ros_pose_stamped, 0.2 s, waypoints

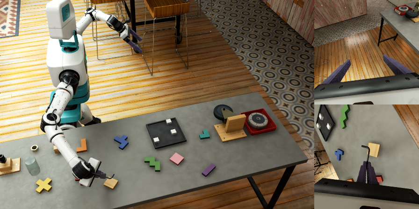R 165 -688 934, 23 45 -86, -52 -69 -50, 5. L 515 226 1085, 66 -10 -74, -14 -99 0, 128. Base. Camera 290 -1641 2342, 13 70 -70, 98 -18 0
right_pose: {position: {x: 0.1652, y: -0.6876, z: 0.9340}, orientation: {x: -0.918, y: 0.296, z: -0.043, w: 0.260}}
right_gripper: {position: 0.0050}
left_pose: {position: {x: 0.5146, y: 0.2259, z: 1.0850}, orientation: {x: 0.931, y: -0.067, z: 0.359, w: 0.026}}
left_gripper: {position: 0.1280}
base: {forward: 0.0000, left: 0.0000, turn_left: 0.000}

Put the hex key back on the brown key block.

right_pose: {position: {x: 0.1660, y: -0.6895, z: 0.9059}, orientation: {x: -0.920, y: 0.293, z: -0.045, w: 0.256}}
right_gripper: {position: 0.0009}
left_pose: {position: {x: 0.5137, y: 0.2264, z: 1.0850}, orientation: {x: 0.931, y: -0.066, z: 0.358, w: 0.024}}
base: {forward: -0.0005, left: 0.0000, turn_left: 0.000}
